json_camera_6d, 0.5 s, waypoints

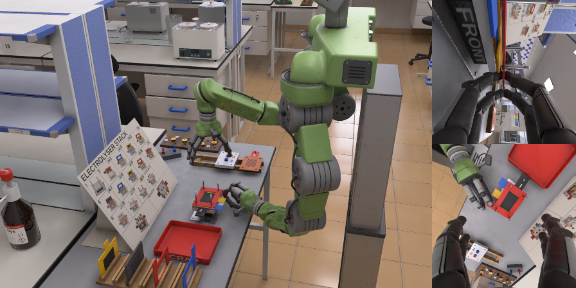R -24 41 1696, 3 88 48, -95 18 -27, 126, tips 18 -74 147, 18 74 147, -18 74 147, -18 -74 146. L 48 182 1786, -67 -31 67, -6 -88 -47, 0, tips 19 5 146, 18 -7 146, -18 -5 145, -18 5 145. Base. Camera 1076, -4 -88 -48
{"right": {"position": [-0.024, 0.041, 1.696], "rotation": [0.318, 0.444, -0.837, -0.948, 0.178, -0.265], "gripper": 0.126, "thumb": [0.018, -0.074, 0.147], "index": [0.018, 0.074, 0.147], "middle": [-0.018, 0.074, 0.147], "ring": [-0.018, -0.074, 0.146]}, "left": {"position": [0.048, 0.182, 1.786], "rotation": [-0.741, 0.351, -0.572, -0.058, -0.883, -0.467], "gripper": 0.000, "thumb": [0.019, 0.005, 0.146], "index": [0.018, -0.007, 0.146], "middle": [-0.018, -0.005, 0.145], "ring": [-0.018, 0.005, 0.145]}, "base": [0.000, 0.000, 0.000]}

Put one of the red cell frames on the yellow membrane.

{"right": {"position": [-0.024, 0.041, 1.696], "rotation": [0.318, 0.444, -0.838, -0.948, 0.178, -0.265], "gripper": 0.126, "thumb": [0.018, -0.074, 0.147], "index": [0.018, 0.074, 0.147], "middle": [-0.018, 0.074, 0.147], "ring": [-0.018, -0.074, 0.146]}, "left": {"position": [0.049, 0.185, 1.788], "rotation": [-0.742, 0.351, -0.572, -0.059, -0.883, -0.465], "gripper": 0.000, "thumb": [0.019, 0.006, 0.146], "index": [0.018, -0.007, 0.147], "middle": [-0.018, -0.005, 0.145], "ring": [-0.018, 0.005, 0.145]}, "base": [0.000, 0.000, 0.000]}
